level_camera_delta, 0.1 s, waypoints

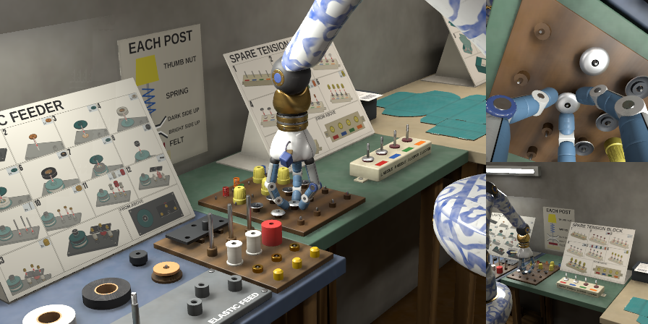R 78 555 1373, 1 100 0, -75 1 66, 23, tips 0 -20 146, 17 9 146, -16 9 147. Base. Camera 582, -1 32 95, 100 4 0

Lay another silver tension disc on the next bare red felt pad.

R501482500500499500486t500504498i494497497m506497497 B500500500
